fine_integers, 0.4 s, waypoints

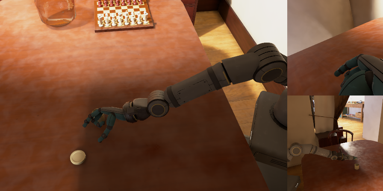R 649 391 63, 35 80 -48, 92 -40 -1, 43, tips 13 2 104, 13 77 105, 5 36 62. Camera 326 787 752, 25 -63 -73, -93 -38 1
64905,39060,6296,-19316,-12634,-11358,4283,1291,151,10439,1268,7741,10515,509,3647,6231

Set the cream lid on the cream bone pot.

65592,39863,4957,-19333,-12614,-11406,4260,1284,144,10438,1272,7761,10514,510,3648,6242
